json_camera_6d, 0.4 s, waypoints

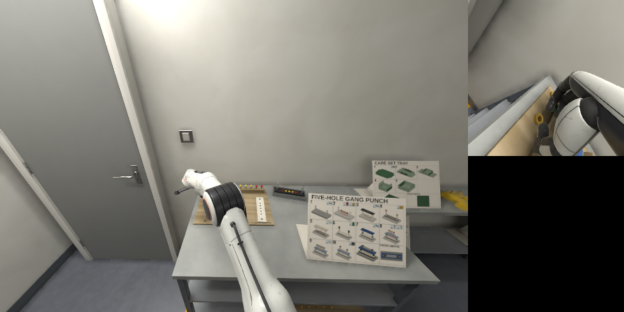R -192 273 1050, 30 81 51, -25 -45 86, 15, tips 24 41 155, 24 92 156, 9 62 105, -14 57 94, -30 56 84. Base. Camera 756, 0 -89 -46
{"arm": {"position": [-0.192, 0.273, 1.050], "rotation": [-0.922, 0.382, -0.067, -0.248, -0.448, 0.859], "gripper": 0.015, "thumb": [0.024, 0.041, 0.155], "index": [0.024, 0.092, 0.156], "middle": [0.009, 0.062, 0.105], "ring": [-0.014, 0.057, 0.094], "little": [-0.030, 0.056, 0.084]}, "base": [0.000, 0.000, 0.000]}

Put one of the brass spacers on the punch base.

{"arm": {"position": [-0.191, 0.289, 1.058], "rotation": [-0.923, 0.379, -0.060, -0.240, -0.448, 0.861], "gripper": 0.015, "thumb": [0.024, 0.041, 0.155], "index": [0.024, 0.092, 0.156], "middle": [0.009, 0.062, 0.105], "ring": [-0.014, 0.057, 0.094], "little": [-0.030, 0.056, 0.085]}, "base": [0.000, 0.000, 0.000]}
